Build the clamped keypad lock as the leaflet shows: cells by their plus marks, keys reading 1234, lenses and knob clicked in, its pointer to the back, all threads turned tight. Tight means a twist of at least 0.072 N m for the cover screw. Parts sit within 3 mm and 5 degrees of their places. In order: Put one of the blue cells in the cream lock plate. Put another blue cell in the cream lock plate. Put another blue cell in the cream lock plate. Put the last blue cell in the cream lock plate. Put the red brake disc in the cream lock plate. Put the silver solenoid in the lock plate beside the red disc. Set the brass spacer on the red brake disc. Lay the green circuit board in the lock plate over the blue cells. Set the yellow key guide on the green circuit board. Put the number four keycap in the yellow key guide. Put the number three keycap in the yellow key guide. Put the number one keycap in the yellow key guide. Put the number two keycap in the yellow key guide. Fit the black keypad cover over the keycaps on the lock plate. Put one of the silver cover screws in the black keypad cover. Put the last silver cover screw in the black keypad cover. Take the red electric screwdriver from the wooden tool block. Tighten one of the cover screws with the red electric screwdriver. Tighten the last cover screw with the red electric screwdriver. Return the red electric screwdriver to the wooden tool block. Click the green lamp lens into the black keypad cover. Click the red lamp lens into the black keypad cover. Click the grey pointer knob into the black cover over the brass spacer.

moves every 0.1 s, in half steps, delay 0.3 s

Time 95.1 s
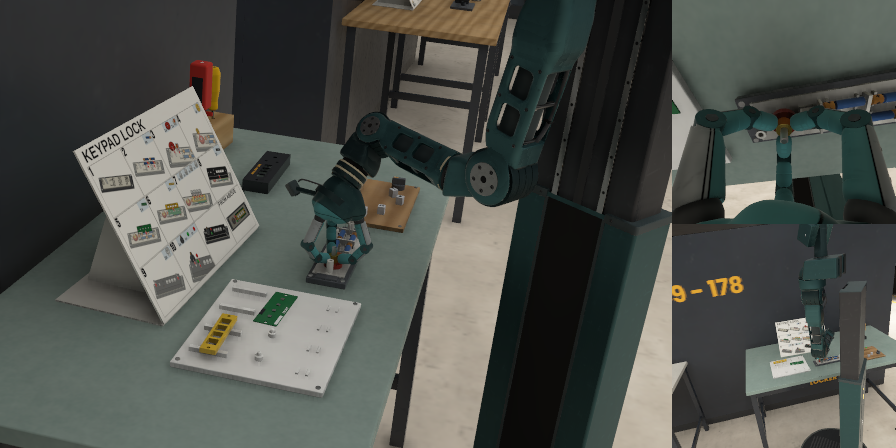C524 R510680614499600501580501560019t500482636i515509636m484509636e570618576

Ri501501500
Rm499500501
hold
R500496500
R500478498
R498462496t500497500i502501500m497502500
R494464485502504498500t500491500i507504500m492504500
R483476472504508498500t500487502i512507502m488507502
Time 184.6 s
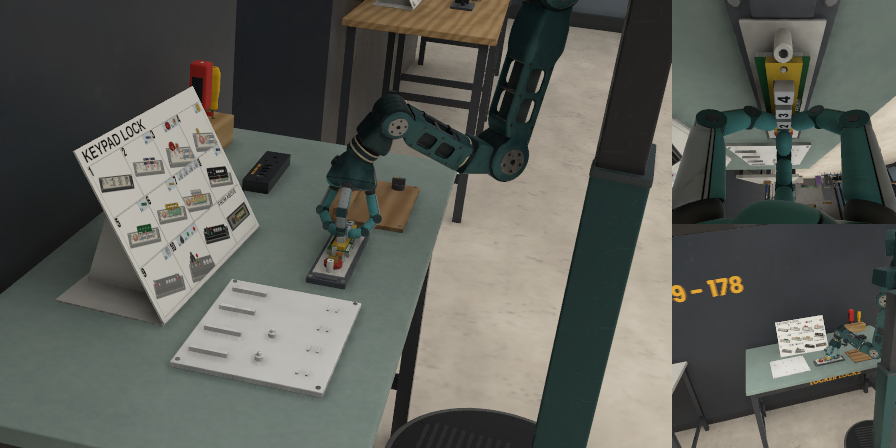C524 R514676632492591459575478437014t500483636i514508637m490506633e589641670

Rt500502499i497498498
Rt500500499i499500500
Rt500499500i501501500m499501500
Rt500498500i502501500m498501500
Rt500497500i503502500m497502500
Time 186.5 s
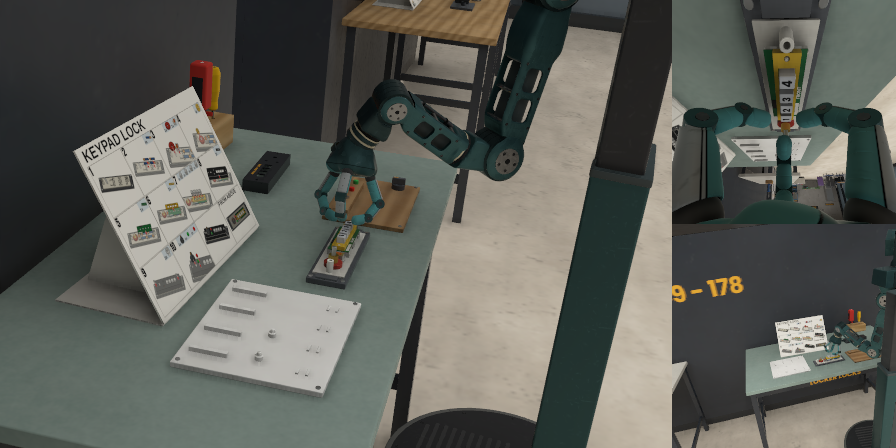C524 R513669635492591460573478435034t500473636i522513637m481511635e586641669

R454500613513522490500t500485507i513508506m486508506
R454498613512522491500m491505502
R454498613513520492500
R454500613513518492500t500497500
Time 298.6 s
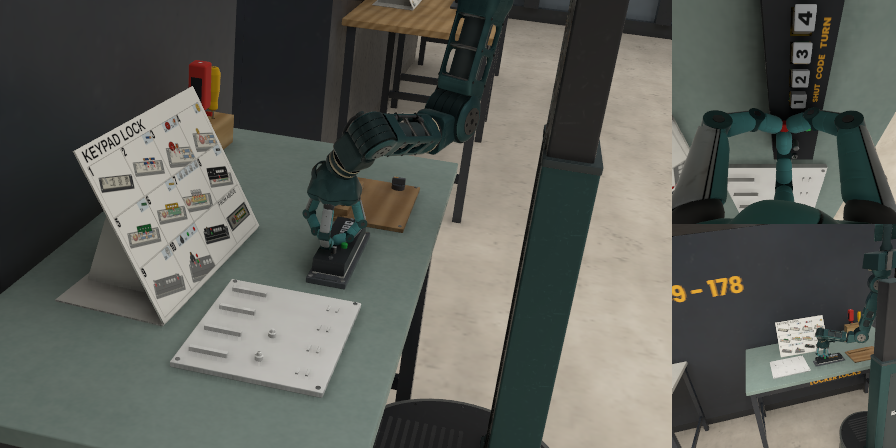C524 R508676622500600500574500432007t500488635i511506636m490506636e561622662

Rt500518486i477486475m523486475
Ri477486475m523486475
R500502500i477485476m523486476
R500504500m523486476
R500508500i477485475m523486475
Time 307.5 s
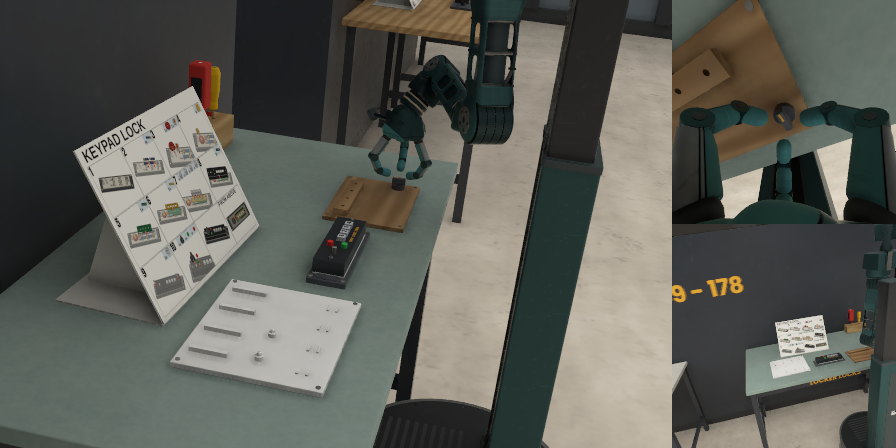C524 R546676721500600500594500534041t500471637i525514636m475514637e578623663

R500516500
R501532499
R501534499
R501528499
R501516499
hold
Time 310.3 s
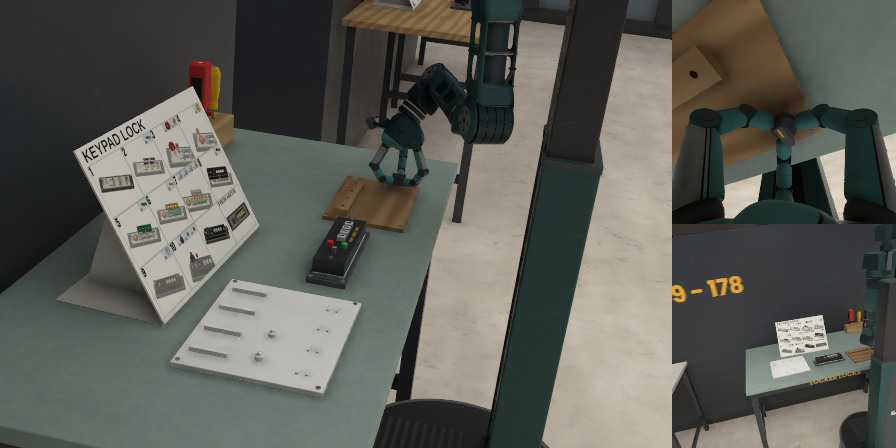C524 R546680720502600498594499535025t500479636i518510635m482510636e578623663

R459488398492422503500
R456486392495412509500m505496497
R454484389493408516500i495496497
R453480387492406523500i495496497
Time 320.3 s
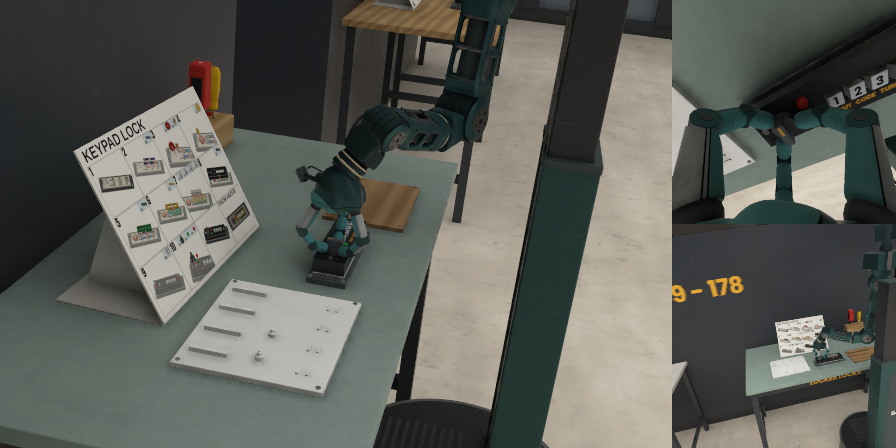C524 R510675614501600503595498531027t500479636i519511636m482511637e567623670

Ri504502500
Ri503502501
hold
Rt500500501
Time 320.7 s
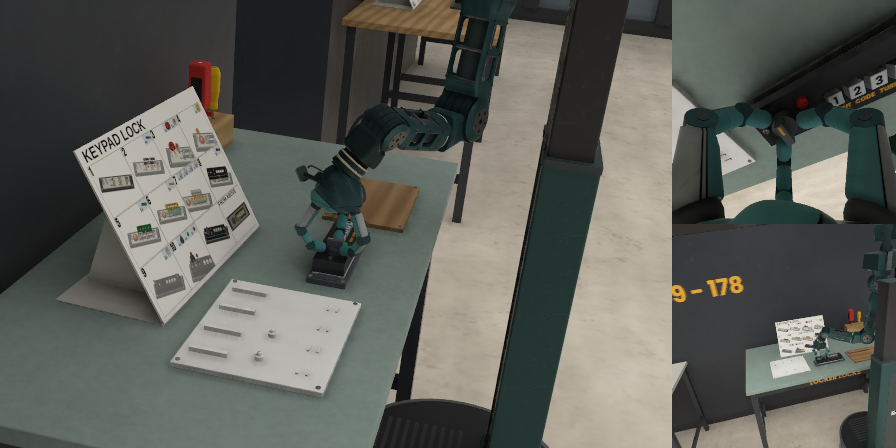C524 R510674614501600503595498531035t500474636i522513636m478512636e567623670

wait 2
R499486501
R497470503
R492452506
R483436512
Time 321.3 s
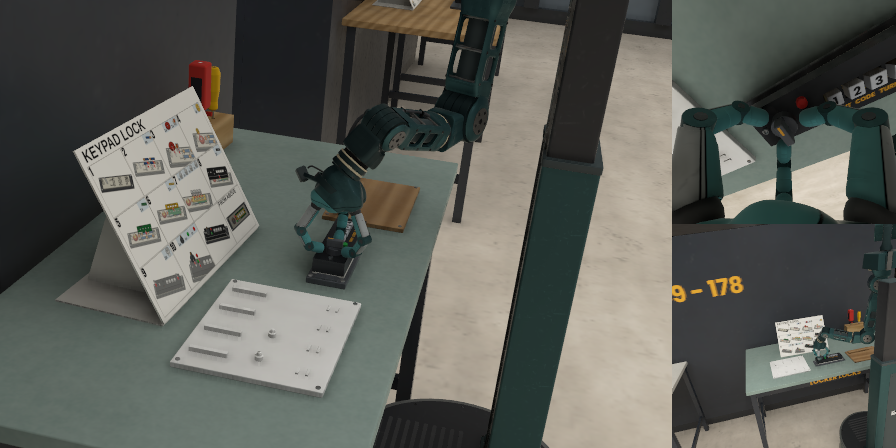C524 R510674614501600503595498531039t500472637i524514636m476514636e567623670

R475414515
R472400518
R472404518
R478420515
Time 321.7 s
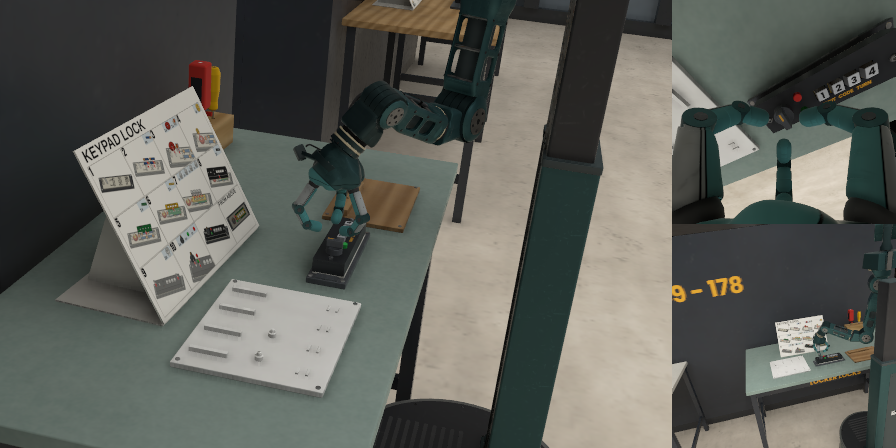C524 R508663616501600503595498531039t500472637i524514636m476514636e565623669

R485448510
R493472504
R497490503
hold
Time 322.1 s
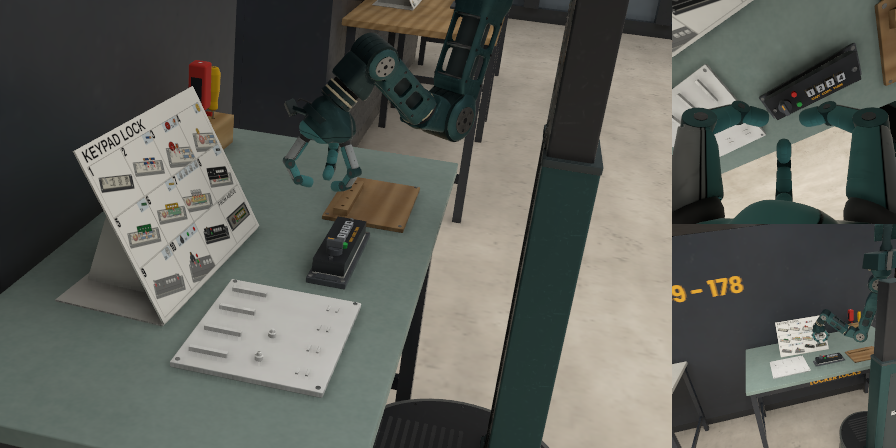C524 R503644619501600502595499531039t500472637i524514636m476514636e559622663

R500500500
hold
hold
hold
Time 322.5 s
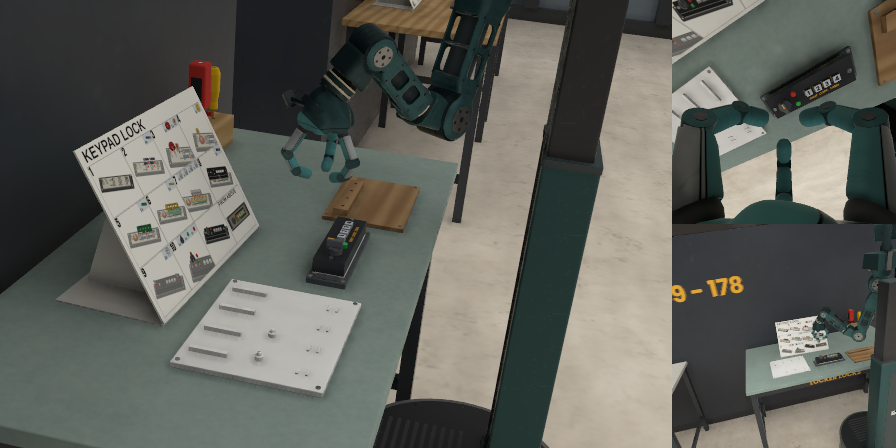C524 R502642620501600503595498531039t500472637i524514636m476514636e557621662

hold
hold
hold
hold
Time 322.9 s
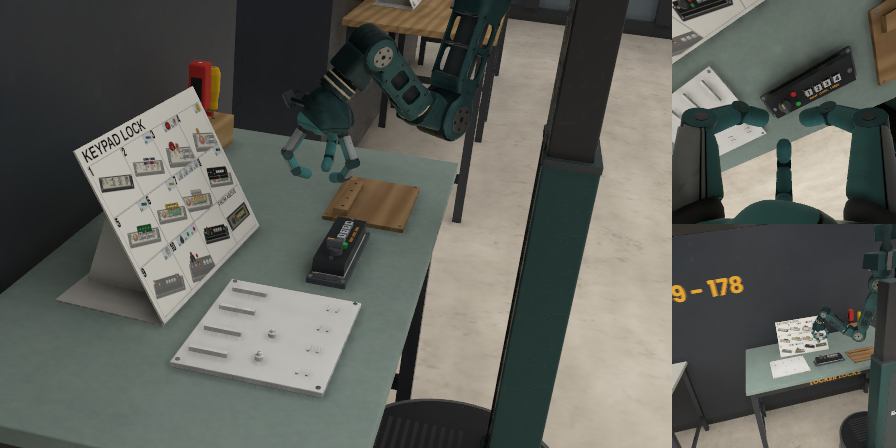C524 R502642619501600503595498531039t500472637i524514636m476514636e557621662

hold
hold
hold
hold
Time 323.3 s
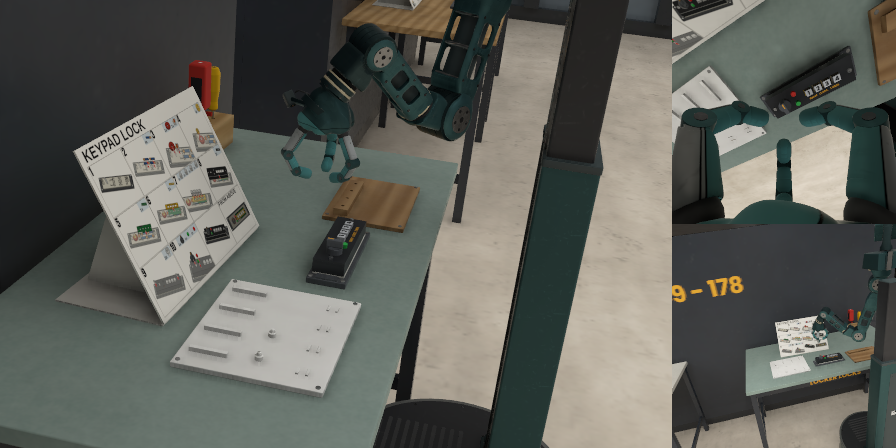C524 R502642619501600503595498531039t500472637i524514636m476514636e557621662

done
